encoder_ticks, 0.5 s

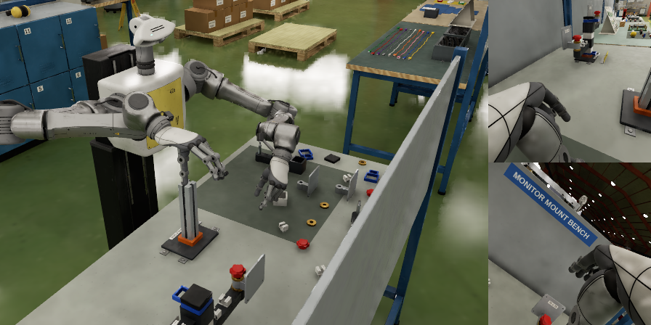R joints 73 109 -63 135 50 -49 70, 586 -409 345, 45 -6 -89, 89 1 45, 104, tips 9 -10 133, 25 112 135, 6 113 135, -11 113 131. L joints 61 32 -53 106 75 -60 40, 580 -97 92, -38 -34 -86, -68 74 1, 40, tips 12 -12 134, 16 -90 135, 7 -47 80, -11 -43 72. Torso joints 620. Base. Camera 1163 -1197 940, -44 75 -50, 86 51 1
2875,3294,1334,3586,2621,1494,2840,104,9,-10,133,25,112,135,6,113,135,-11,113,131,2747,2413,1443,3260,2904,1363,2505,40,12,-12,134,16,-90,135,7,-47,80,-11,-43,72,620,0,0,2048

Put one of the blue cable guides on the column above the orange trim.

2874,3294,1334,3586,2621,1494,2839,104,9,-10,133,25,112,135,7,113,135,-11,113,131,2626,2584,1507,3437,2739,1343,2756,40,12,-12,134,16,-90,135,7,-47,81,-11,-44,71,620,0,0,2048
